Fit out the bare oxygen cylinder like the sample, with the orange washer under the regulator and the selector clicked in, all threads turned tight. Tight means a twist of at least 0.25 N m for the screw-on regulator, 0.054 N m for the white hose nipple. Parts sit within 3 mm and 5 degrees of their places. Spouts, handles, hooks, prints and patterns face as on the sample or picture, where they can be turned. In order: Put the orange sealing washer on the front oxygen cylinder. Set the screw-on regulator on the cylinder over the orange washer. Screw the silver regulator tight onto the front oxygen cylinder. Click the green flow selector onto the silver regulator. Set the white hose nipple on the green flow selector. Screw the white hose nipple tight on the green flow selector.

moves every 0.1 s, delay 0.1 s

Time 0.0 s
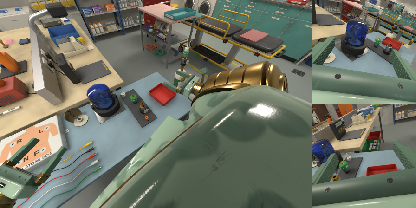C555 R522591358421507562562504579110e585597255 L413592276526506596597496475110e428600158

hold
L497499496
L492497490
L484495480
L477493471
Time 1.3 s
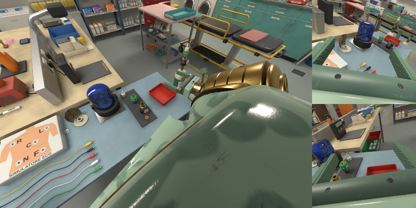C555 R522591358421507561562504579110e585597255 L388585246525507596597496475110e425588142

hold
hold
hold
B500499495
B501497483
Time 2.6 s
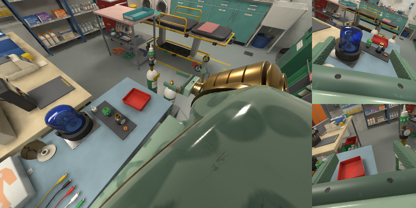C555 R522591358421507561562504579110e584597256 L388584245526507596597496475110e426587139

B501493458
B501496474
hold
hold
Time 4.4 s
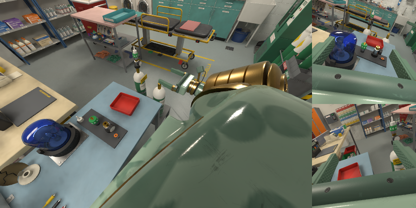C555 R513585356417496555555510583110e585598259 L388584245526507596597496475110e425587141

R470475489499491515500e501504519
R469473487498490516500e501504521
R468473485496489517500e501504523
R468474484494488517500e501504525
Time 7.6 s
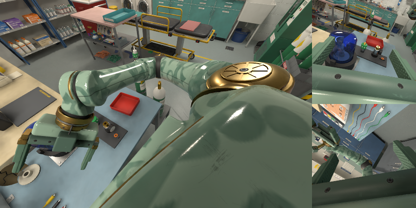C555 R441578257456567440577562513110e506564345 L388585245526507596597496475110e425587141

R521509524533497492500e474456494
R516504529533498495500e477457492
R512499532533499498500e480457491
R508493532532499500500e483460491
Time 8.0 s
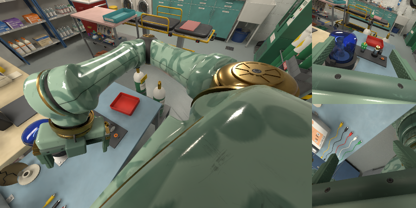C555 R450583266468592477583539540110e496547344 L388584245526507596597496475110e425587141

R505488532530499502500e486461489
R502485530528499503500e488463488
R500483528526499504500e491466489
R498481524523499505500e492471487
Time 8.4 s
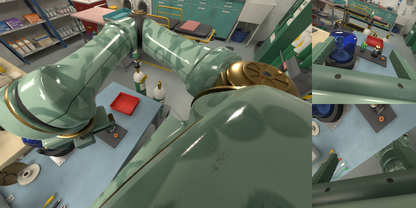C555 R453579280467593517582519554110e491531340 L388584245526507596597496475110e425587141

R497480520521499505500e493474489
R497480517518498505500e496476489
R496482514516498505500e497478490
R497484511513499504500e498480491
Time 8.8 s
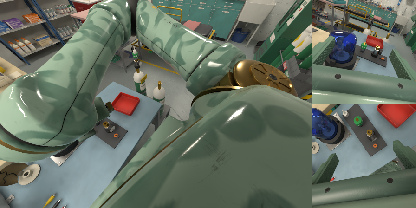C555 R452571289461581543580507560110e488520336 L388585245526507596597496475110e425587141

R498486508511499504500e498485493
R499489506508499503500e499490494
R499493504505499502500
R499496502503500501500
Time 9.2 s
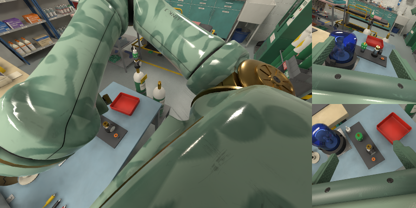C555 R451566293456571555578501562110e488514333 L388585245526507596597496475110e425587141

hold
R500499500
hold
hold
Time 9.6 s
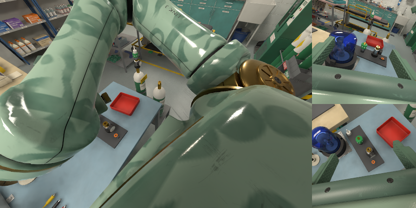C555 R451565294455569556578500562110e488513333 L388584245526507596597496475110e425587141

R501506500500500500489
R501514500500500500467e497503498
R501526500e494504495
R500533500500500500481e491511495
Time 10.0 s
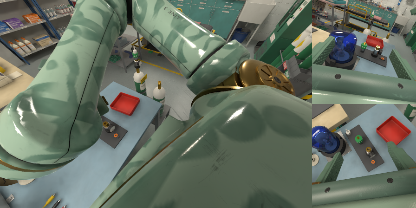C555 R451567294455569556578500562077e487514332 L388584245526507596597496475110e425587141

R500526499
R501512499
R501502500
hold
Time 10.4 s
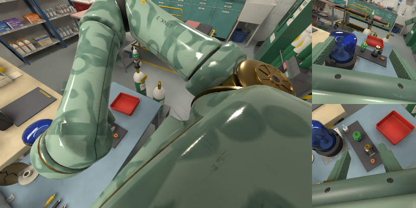C555 R451578294455569557579500562058e484518331 L388585245526507596597496475110e425587141

hold
hold
R497506503500498500486
R494514506499497499500
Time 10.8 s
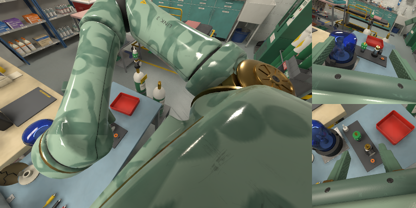C555 R451578294455569556578500562058e484518331 L388585246526507596597496475110e425588141

R490526511499495499500
R487536514499493499500e515563523
R490548513499491499500
R494556510499490500500
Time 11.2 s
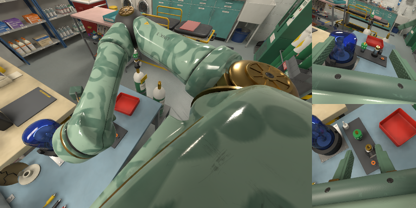C555 R447588298453571552574500567044e488534338 L388585245526507596597496475110e425587141

R501559504499490500500
R508559499500491500500
R512553495500492500500
R513546493500493501500
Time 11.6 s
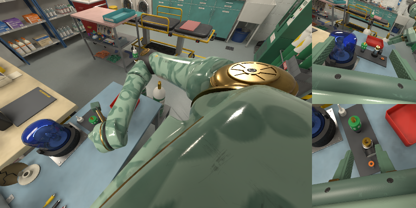C555 R446611300447572545565499576044e499562342 L388584245526507596597496475110e425587141

R510534493499495501500
R507522495499497500500
R504510497
R502503499
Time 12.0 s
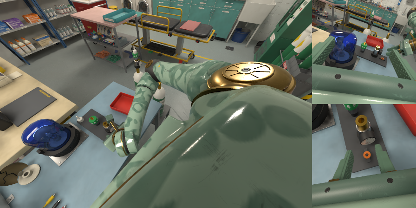C555 R450626298444572541559500581044e504570342 L388584245526507596597496475110e425587141

hold
hold
R499505501
R497512502500500500491
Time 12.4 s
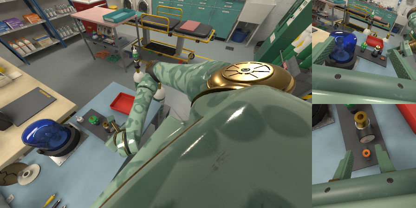C555 R451627297444572541559500581044e504570342 L388584245526507596597496475110e425587141

R495520503
R494524504500500500489e496503496
R494522504
R495515503
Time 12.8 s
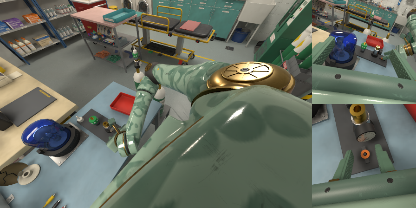C555 R449636299444572541559500581044e503572340 L388584245526507596597496475110e425587141

R498508502
hold
hold
R500499500500500500494
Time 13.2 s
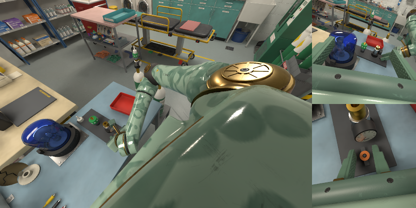C555 R448639300444572541559500581033e503572340 L388584245526507596597496475110e425587141

hold
R500499500500500500489
hold
hold
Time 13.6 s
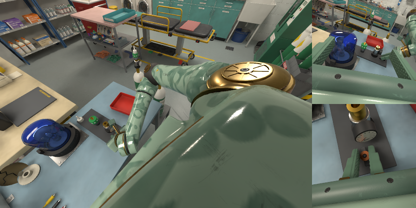C555 R448639300444572541559500581019e503572340 L388584245526507596597496475110e425587141

hold
R502494499
R504487498
R513479498500502500500
R522476502500504500500
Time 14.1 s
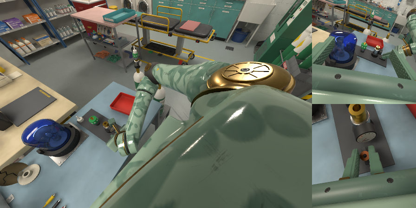C555 R449635299444572541559500581019e503571340 L388584245526507596597496475110e425587141

R528478520500507499500
R530482540499508499500
R531485553499509499500e545470531
R531487556500510499500e549468528
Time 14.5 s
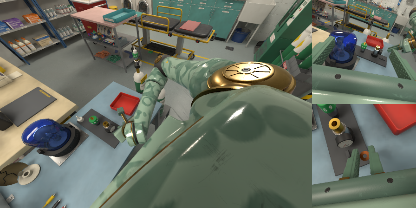C555 R460627310449573545566501575019e513568347 L388584245526507596597496475110e425587141

R530489557500510499500e553468522
R529491558500510499500e556470516
R532494557500509500500e561474509
R536496554501509500500e562478503
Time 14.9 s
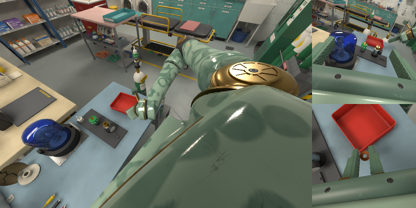C555 R473622333456574551576500565019e535554357 L388584245526506596597496475110e425587141

R540498551501509500500e565486495
R541499550501509500500e563490488
R541501551501509500500
R540501552501509500500
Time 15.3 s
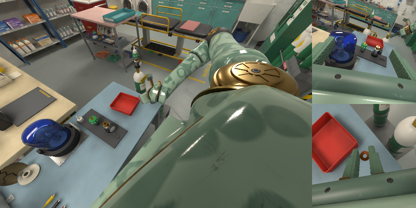C555 R489622355463574557584500555019e562548355 L388584245526507596597496475110e425587141

R539503552501509500500
R537502550501509501500
R534502545501508501500
R528502537501506501500
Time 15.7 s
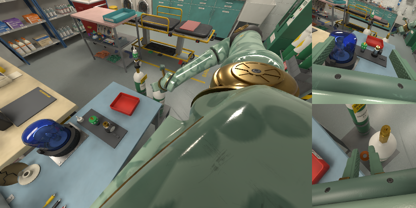C555 R505623376470573561590500544019e580544348 L388585245526507596597496475110e425587141

R521501526501504500500
R513500517501503500500
R507500509
hold
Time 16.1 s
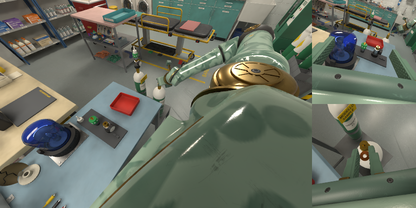C555 R513624386473572564592500539019e586542344 L388585245526507596597496475110e425587141

hold
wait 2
R497500505
R494501510
R492503513
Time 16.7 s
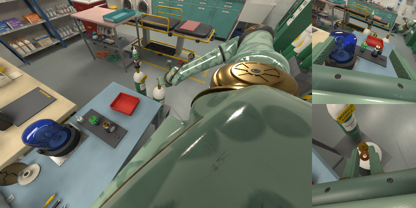C555 R513624387473572564592500539019e586542344 L388585245526507596597496475110e425587141

R492505513
R494506509
R497506504
R499506501
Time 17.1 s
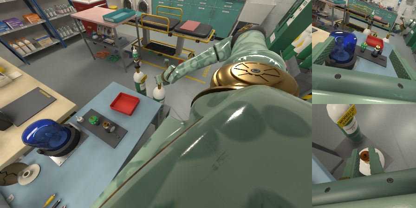C555 R510626392473572564592500539019e582543347 L388585245526507596597496475110e425587141

R500505500
R501504499
R501502499
hold
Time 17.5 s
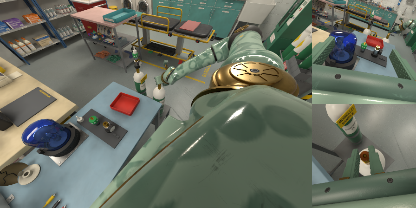C555 R509628392473572564592500539019e580544348 L388585245526507596597496475110e425587141

hold
R501502499499500500517
hold
hold
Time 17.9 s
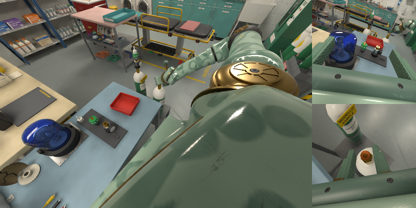C555 R510628392473572564592500539036e580544348 L388585245526507596597496475110e425587141

R500500500
hold
R500499500
R500496499
R501492498
R502488497
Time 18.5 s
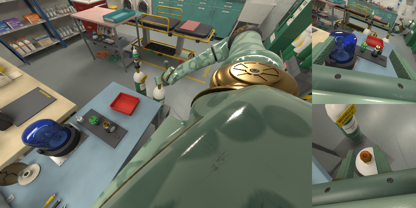C555 R510628392473572564592500539036e581544348 L388585245526507596597496475110e425587141

R502483495
R502482495
R502485496
R501490498
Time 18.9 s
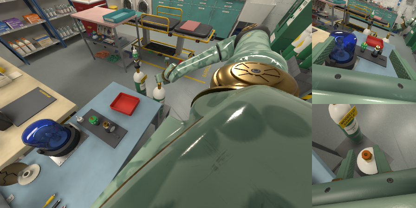C555 R510622390473572564592500539036e585542345 L388585245526507596597496475110e425587141

hold
hold
hold
R495499494499499498500
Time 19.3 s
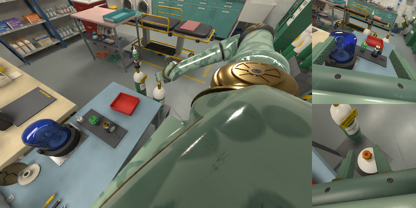C555 R511619390473572564592500539036e586542344 L388585245526507596597496475110e425587141

R489499487498498497505
R480498478496496495500
R473497470494495493505
R465497460493493490500e466501519
